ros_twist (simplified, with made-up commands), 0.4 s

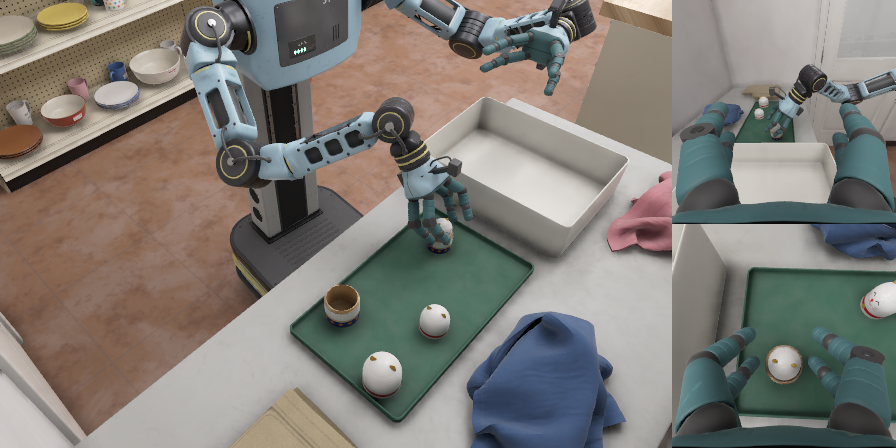R 629 -93 867, 61 11 -79, 17 -98 0, 57, tips 19 -37 131, 19 37 131, -19 36 131, -19 -36 131. L 545 153 1054, 14 -99 -7, -99 -14 -3, 112, tips 19 66 131, 19 -66 131, -19 -66 131, -19 66 131. Camera 1036 -665 1589, -55 42 -72, 63 78 -2

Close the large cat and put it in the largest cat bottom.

right_twist: {linear: {x: -0.001, y: -0.003, z: 0.053}, angular: {x: 0.00, y: 0.00, z: 0.00}}
right_gripper: {position: 0.058}
right_thumb: {thumb_x: 0.000, thumb_y: 0.000, thumb_z: 0.000}
right_index: {index_x: 0.000, index_y: 0.000, index_z: 0.000}
right_middle: {middle_x: 0.000, middle_y: 0.000, middle_z: 0.000}
right_ring: {ring_x: 0.000, ring_y: 0.000, ring_z: 0.000}
left_twist: {linear: {x: 0.000, y: 0.000, z: 0.000}, angular: {x: 0.00, y: 0.00, z: 0.00}}
left_gripper: {position: 0.112}
left_thumb: {thumb_x: 0.000, thumb_y: 0.000, thumb_z: 0.000}
left_index: {index_x: 0.000, index_y: 0.000, index_z: 0.000}
left_middle: {middle_x: 0.000, middle_y: 0.000, middle_z: 0.000}
left_ring: {ring_x: 0.000, ring_y: 0.000, ring_z: 0.000}
